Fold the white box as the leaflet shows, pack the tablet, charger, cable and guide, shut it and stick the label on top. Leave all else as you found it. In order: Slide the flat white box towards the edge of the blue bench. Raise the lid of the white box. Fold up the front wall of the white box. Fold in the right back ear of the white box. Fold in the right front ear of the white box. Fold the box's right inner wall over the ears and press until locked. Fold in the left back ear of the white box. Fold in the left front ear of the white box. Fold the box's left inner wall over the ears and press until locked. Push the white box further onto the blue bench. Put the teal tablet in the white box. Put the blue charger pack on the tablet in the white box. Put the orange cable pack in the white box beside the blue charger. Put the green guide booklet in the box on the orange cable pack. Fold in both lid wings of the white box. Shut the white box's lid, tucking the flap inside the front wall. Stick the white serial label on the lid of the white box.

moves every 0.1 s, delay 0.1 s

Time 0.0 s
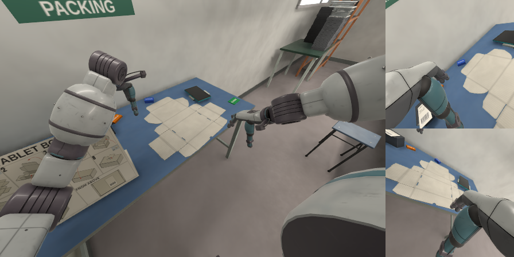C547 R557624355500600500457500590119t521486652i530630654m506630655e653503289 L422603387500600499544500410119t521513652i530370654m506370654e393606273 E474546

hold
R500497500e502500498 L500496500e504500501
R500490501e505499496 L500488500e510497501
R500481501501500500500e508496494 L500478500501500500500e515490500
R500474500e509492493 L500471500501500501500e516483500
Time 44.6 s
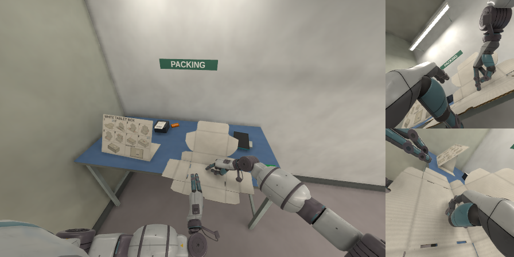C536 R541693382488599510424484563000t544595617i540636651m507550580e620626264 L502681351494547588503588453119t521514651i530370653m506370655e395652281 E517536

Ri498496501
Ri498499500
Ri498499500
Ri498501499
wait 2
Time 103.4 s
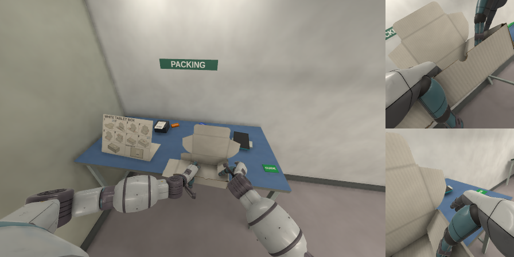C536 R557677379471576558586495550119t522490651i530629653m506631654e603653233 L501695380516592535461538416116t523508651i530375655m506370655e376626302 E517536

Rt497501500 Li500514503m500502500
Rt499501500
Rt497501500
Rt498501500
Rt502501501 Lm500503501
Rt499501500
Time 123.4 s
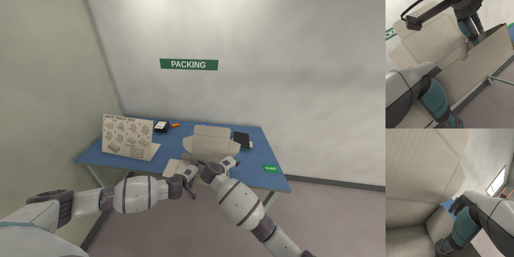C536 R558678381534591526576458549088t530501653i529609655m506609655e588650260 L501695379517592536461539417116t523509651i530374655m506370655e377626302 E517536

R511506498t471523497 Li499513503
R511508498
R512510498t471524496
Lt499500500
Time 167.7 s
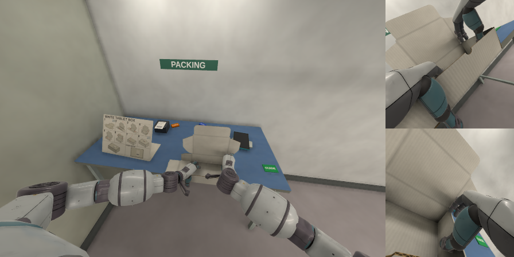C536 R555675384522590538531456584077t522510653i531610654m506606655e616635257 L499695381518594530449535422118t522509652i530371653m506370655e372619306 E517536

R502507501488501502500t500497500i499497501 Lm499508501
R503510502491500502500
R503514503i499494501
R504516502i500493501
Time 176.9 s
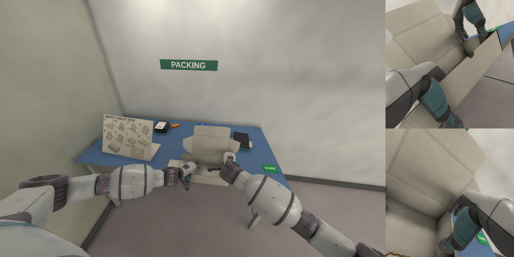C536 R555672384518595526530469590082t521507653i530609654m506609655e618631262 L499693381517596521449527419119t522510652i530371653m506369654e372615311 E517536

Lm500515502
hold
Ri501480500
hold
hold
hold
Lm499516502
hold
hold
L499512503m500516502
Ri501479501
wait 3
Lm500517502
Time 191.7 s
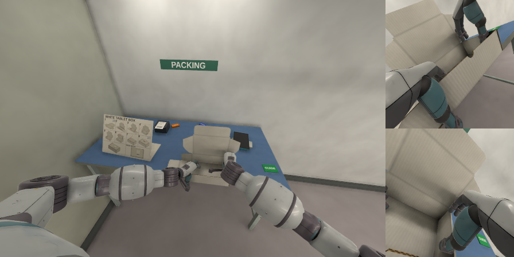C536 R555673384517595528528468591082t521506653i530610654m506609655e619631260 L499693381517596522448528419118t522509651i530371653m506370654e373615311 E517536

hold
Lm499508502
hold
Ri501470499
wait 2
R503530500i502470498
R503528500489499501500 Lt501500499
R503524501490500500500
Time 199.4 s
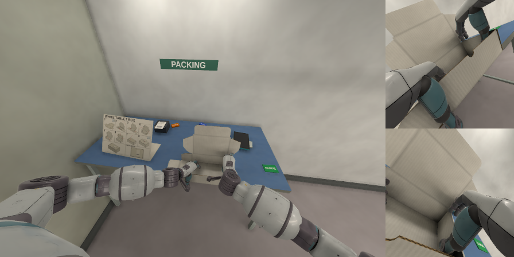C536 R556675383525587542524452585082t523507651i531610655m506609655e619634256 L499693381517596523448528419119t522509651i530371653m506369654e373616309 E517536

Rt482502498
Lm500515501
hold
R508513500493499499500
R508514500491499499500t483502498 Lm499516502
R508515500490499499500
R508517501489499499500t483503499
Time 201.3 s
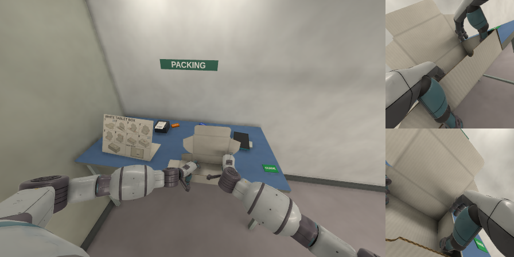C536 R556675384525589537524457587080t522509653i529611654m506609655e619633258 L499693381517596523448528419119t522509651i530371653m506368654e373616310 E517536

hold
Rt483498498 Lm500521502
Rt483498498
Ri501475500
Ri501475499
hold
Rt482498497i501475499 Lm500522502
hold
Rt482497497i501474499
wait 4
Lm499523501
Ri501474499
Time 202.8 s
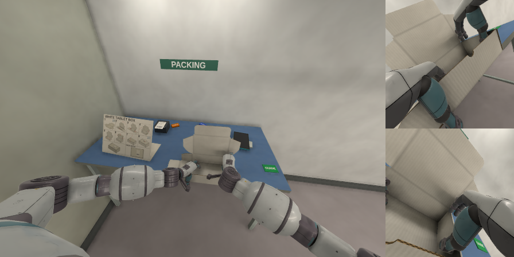C536 R556674384525589538524457587082t522507653i530610654m506609655e619633258 L499693381517596523448528419118t522509651i530371653m505370654e373616310 E517536

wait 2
Lm500521502
Rt481498497
Lm500520502
Ri501474499
Lm500518502
hold
Lm499516503
Ri501473499 Lm499514503
hold
Lm499513502
Lm499512502
Lm499511502
Rt481499498 Lm499510502
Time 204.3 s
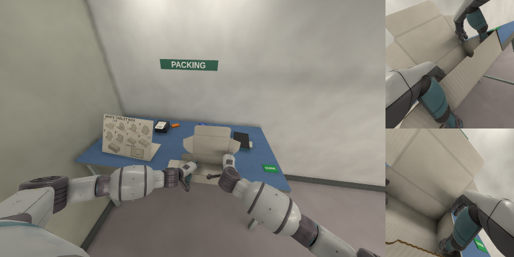C536 R556674384525589538524456587082t522507653i530609655m506609655e619633258 L499693381517596523448529419116t522508651i530371653m506374655e373616310 E517536

Lm499509502
hold
Rt481499497 Lm499508502
Lm499507502
hold
Lm499506502
Lm499505502
Ri502473498
Lm499504502
hold
Rt481499497 Lm498503502
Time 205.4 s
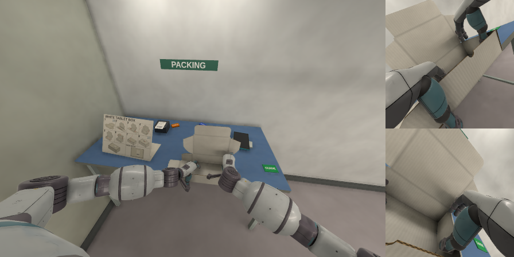C536 R556674384525589538525457587082t522507653i530609655m506609655e619633259 L499693381517596523448528419116t522508651i530371653m506373655e373615310 E517536

hold
Ri501474498 Lm498502502
R508522499489498500500
Lm499501501
R508523499487499500500t481499497 Lt500502501
R508524499486499501500 Lt499505501m499501501
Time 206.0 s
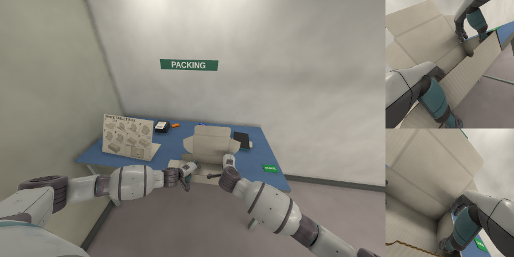C536 R556674384524590537525457587082t522507653i530610655m506609655e619633259 L499693381517596522448528419117t522508651i530371653m506372655e373615310 E517536

R508526500485498501500 Lm498501501
R508528500485498502500e503493508 Lm498501502
R508529500485499502500i501472499 Lt500501500m498501502
R508530499485499501500
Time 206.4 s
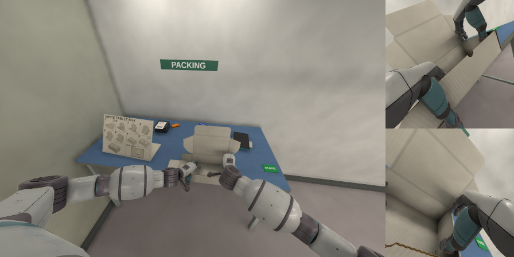C536 R556674384522591534526461588083t520507653i530611654m506609655e619632260 L499693381517596522448528419119t521514652i530371653m506370655e373615310 E517536

Ri501470499
R509530500485499501500t484498497
Ri501469498 Lt500499500
Rt485498498i501468498
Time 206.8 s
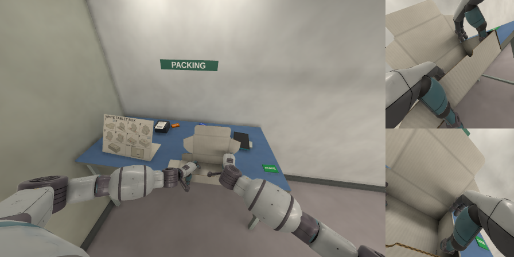C536 R556674384522592533526462589083t519507653i529612654m506609655e619632260 L499693381518596522448528419119t521515652i530371653m505369655e373615310 E517536

Rt486498498 Lm499503501
Rt487499498i502467498
R509531500 Lt500498501
Rt488499498i502466498
Lt500498501m499504502
R509529500487499500500t488499499 Lm499504502
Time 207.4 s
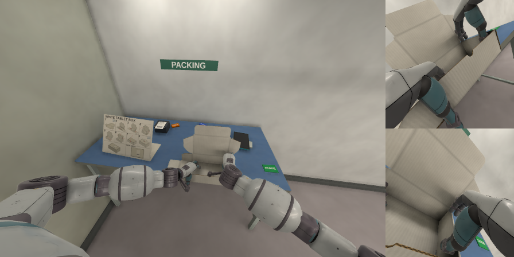C536 R556674384522592533526462589083t519507653i529612654m506609655e619632260 L499693381517596522448528419119t521514652i530371653m506369654e373615310 E517536

R509527500t489499499i502465497 L501513504495500502500
R508523500489499500500 L501514504496499502500
R508520500491498500500i501465497 L501515504497499502500m499504502
R507516500492498500500t489500499
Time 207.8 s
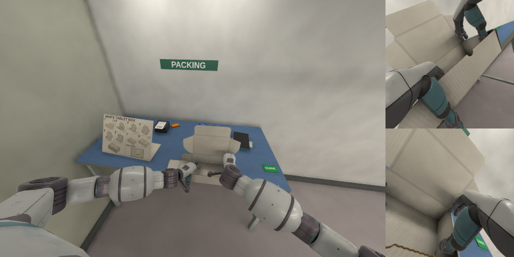C536 R556674384522592534526461588083t521506653i531610655m506609655e619631259 L499693380518595524449530419119t522513652i530371653m506369654e373616309 E517536

R506512500494498500500 L500514503495500502500
R506509499496498499500t489503499 L500513503t500501500
R506507499498499499500i499472496
R506506500500501498500t490505499i498485498e502497498
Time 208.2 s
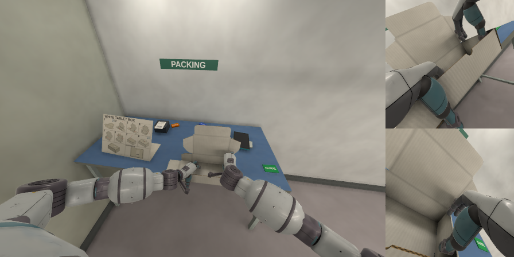C536 R556673383522591535525460588071t521505653i532585653m506609655e620632258 L499694380518595526449531420119t522514652i530371653m506369654e372617307 E517536

R507502502503502498500i500510502e501498499 Lm500504502
R507503502502501498500i500515503
R506505501501500499500i500520503
R506504501499500499500t492500499i499524502 L498513501494500502500
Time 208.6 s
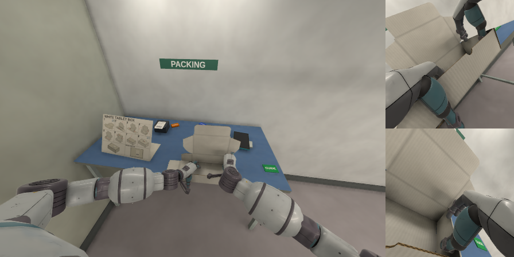C536 R556673383524589539527455585069t519509653i532586654m506609655e619632257 L499694380517595526449531420119t523514652i530371653m506369655e372617307 E517536

R506506500496500499500t494499499i499523500 Lt497499500
R507508501495500500500i497519499 Lm499506501
R505509500495499500500t493498499i498505499 Lt497499500
R504508500i499499500
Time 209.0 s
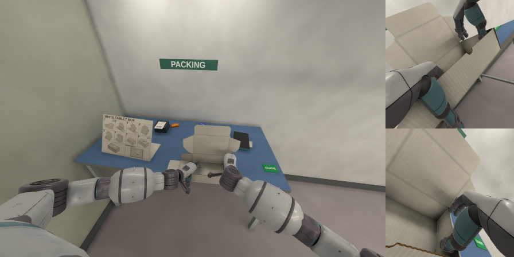C536 R557673383523590536527458587081t521509653i530612655m506609655e619632257 L499694380517595526449531420119t522513652i530371653m506369654e372617307 E517536

Rt493497499i500497500
Rt493496499 Lm498507502
Rt493495499i501497500
hold
Rt493494499i500497500 Lt501501499m498508502
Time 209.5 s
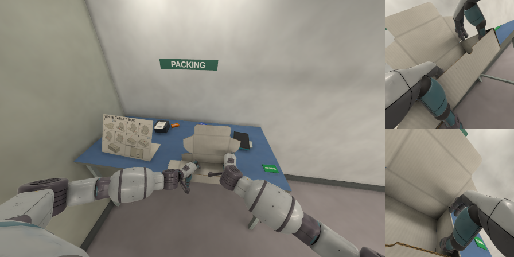C536 R557674383523591535527460587080t521509653i530611654m506609655e619632258 L499694380517595526448531420119t520513652i530370653m506368654e372617307 E517536

Ri500497500
Ri500496501 Lt501501500m498509503
Rt494493500
hold
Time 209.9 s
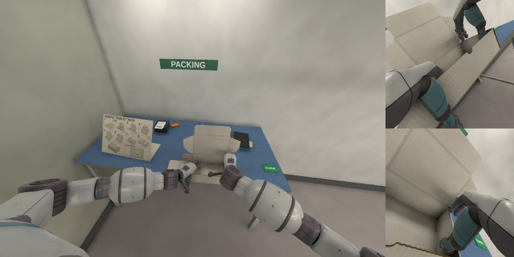C536 R557674383523591535527460587080t521509653i530611655m506609655e619632258 L499694380518595526448531420119t521515651i530370653m506368654e372617307 E517536

Ri500496500 Lm498510502
Rt494494499
Ri500495500 Lm498511502
hold
R503506500i500495500
R502505500499500499500t495494499 Lt500499500m498512502
R502505500500501499500 Lm497512503
R501503501502502499500i500495500
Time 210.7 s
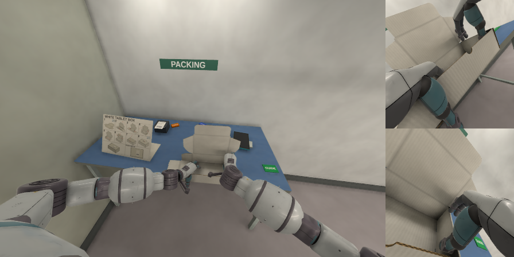C536 R557673383523591535527459587082t521507654i530610655m506609655e619632258 L499694380518595526448531420119t521514652i530371653m506368654e372617307 E517536

R500501500503502499500 Lm498512503
R499500500503502499500t496496499 Lt500501500
R498500499502502499500 Lm498513503
R498500496t497498499i500503500
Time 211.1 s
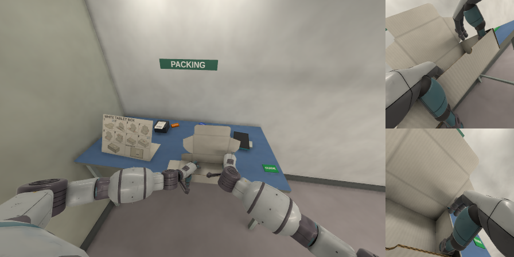C536 R557673383525589538530456585083t520504653i530605655m506609655e617633257 L499694380518595526448532421119t521514652i530371653m505368654e372617307 E517536

R499501494500501500500t497499499i500504500
R500502494499501500500t498501500 Lm499513502
R499502496 Lt500499500
R499502499t497499500
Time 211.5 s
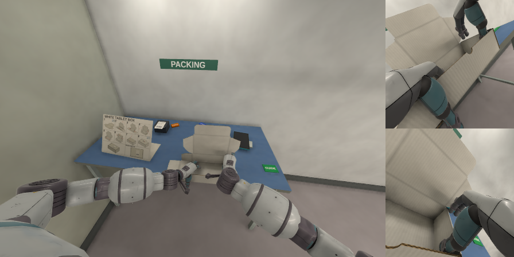C536 R556672381526589538532455583083t521506653i530609655m506609655e617634256 L499694380518595526448532421119t521515652i530371653m505368654e372617307 E517536

R500503502500499499500t497498499 Lm499514502
R501504505501499499500 Lt500499500
R502505508502499499500
R503506508501498500500t498499500
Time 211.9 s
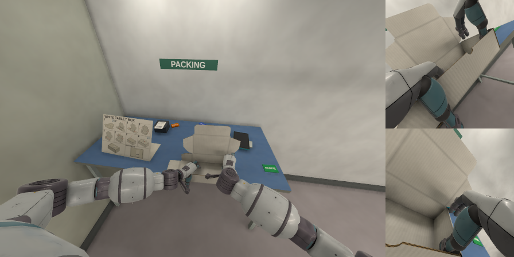C536 R556673381527588538531455583083t520505653i530609655m506609655e617635257 L499694380518595526448532421119t522514652i530371653m506369654e372617307 E517536

R505505507500496500500t499501500e507493500
R506504504498495500500t499502500
R505505502496495501500t499504500 Lm499514502
R504507502496496501500
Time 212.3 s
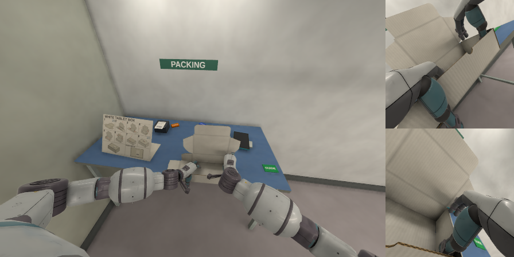C536 R557674383525589539527455585086t522502653i530609655m506609655e619633257 L499694381518595526448531420119t522513652i530371653m506369654e372617307 E517536

R505508502496497500500t497505501 Lm499515502
R505510503495498500500
R504512503494499500500t495505501 Lt500499499
R505514504494499500500t494505500i500496501 Lt500497500m499516503
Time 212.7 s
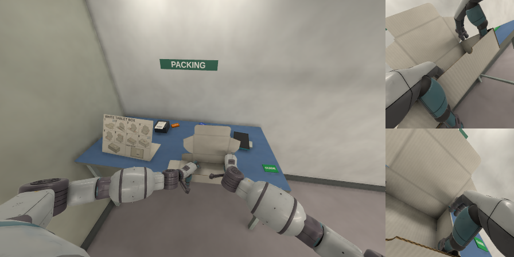C536 R558674383522590536524459588085t524505653i530612654m506609655e621631257 L499694381518595526448531420119t522513652i530370653m506368654e373617308 E517536

R505515504493500500500i501494501 Lt500495501m499517503
R505515504
R506516505493500500500t493503499i501492501 Lt500501501i500501501m499518503
Ri501490501 Lt500504500i500500501m499519502
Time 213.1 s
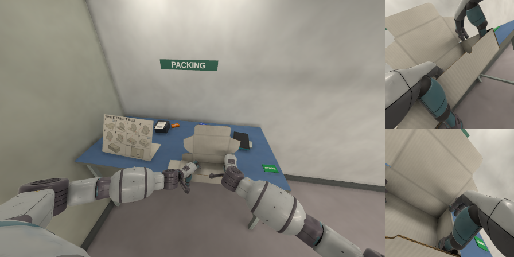C536 R558675383522591535524460588084t524507654i529614654m506609655e621631258 L499694381518595526448531420119t522509652i530370653m506367654e373617309 E517536

Lm499520503
Rt493503500i502488502 Lt500503499
Rt492503500i502487502 Lm499521503
Lt500502499
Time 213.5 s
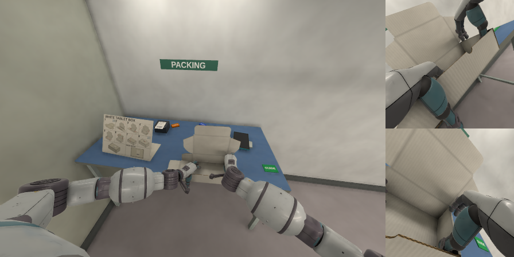C536 R558675383522591536524459588084t524507653i529614654m506609655e621631258 L499694381518595526448531420119t521513652i530371654m506367654e373617308 E517536

Rt492503499i503486501 Lm499521502
Ri503485501 Li500498500m499522502
hold
Rt491504499i502484501 Lt500499501
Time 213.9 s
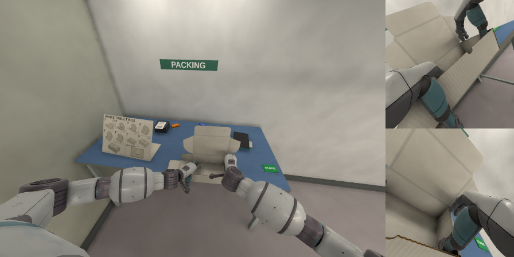C536 R558675384522591536524459588084t524506653i529613654m506609655e621631257 L499694381518595526448531420119t521515651i530371654m506368654e373617308 E517536

Ri502484501 Li500499500m499522502
Ri502483501
Lm499523502
Rt490505500i502482501 Li500501500
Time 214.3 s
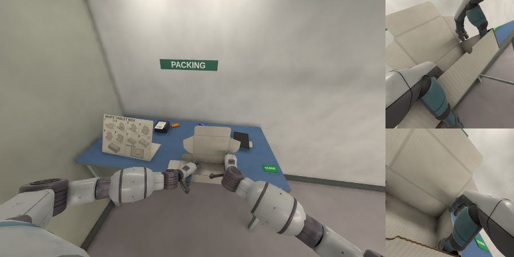C536 R558675384522591536525459588085t523506653i530612654m506609655e621631257 L499694381518595526448532421119t521514652i530369653m506368654e373617308 E517536

hold
R504515504492499500500i502481501 Lt500499500m500524502
R503513504492498501500t490506499i502481500
R500509504493497502500t490507499i502481500
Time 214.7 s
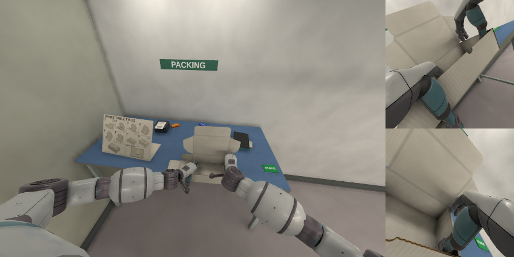C536 R558674384521591537525459588085t523505653i530611655m506609655e620632257 L499694381518595526448532421119t521514652i530370653m506368654e372617308 E517536

R496504505494497503500i502481500 Lm499524502
R494497504493495504500e506490508
R494490503492494506500t493507500e510484508
R497482503490494507500t497504500i500503500e513480509 Lm499523502
